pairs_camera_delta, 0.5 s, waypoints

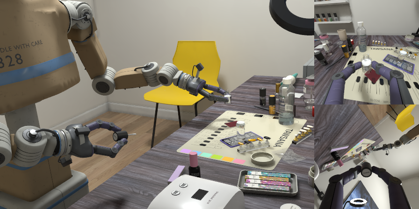R -98 81 933, 75 -4 66, -48 -72 50, 20, tips 0 -19 146, 0 18 146. L 245 -24 1300, 87 38 -31, -43 32 -84, 19, tips 0 18 146, 0 -17 146. Camera 496, -9 -95 -31

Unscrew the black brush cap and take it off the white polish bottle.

R: position x=+1 y=+25 z=-8 rotation rx=+50.4 ry=+7.2 rz=+31.1 grip=-15 thumb thumb_x=+0 thumb_y=+10 thumb_z=-3 index index_x=+0 index_y=-13 index_z=-5 | L: position x=+63 y=-21 z=+105 rotation rx=-1.5 ry=-16.4 rz=-5.5 grip=-15 thumb thumb_x=+0 thumb_y=-10 thumb_z=-3 index index_x=+0 index_y=+13 index_z=-5
